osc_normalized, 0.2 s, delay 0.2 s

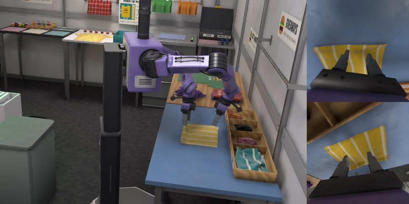R 463 -129 906, -24 16 -96, -52 -85 -1, 54. L 321 -39 869, 3 3 -100, 53 85 4, 52. Base. Camera -240 -1804 1709, 19 91 -37, 98 -17 6

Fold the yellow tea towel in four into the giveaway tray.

[0.037, 0.021, -0.013, 0.000, 0.039, 0.112, -0.16, -0.011, -0.042, -0.034, -0.017, 0.008, 0.124, -0.10, 0.000, 0.000, 0.000]
